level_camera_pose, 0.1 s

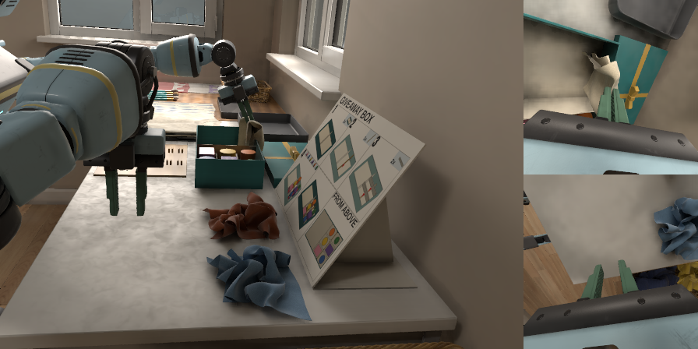R -186 302 621, -1 100 0, 99 0 14, 28. L -14 319 1309, 41 91 6, 90 -41 13, 3. Base. Camera 444, 3 35 94, 100 -7 0
R454575405499600500599500514028 L497580577541591506590459513003 B500500500

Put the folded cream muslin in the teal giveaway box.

L493583577538592505591462513004
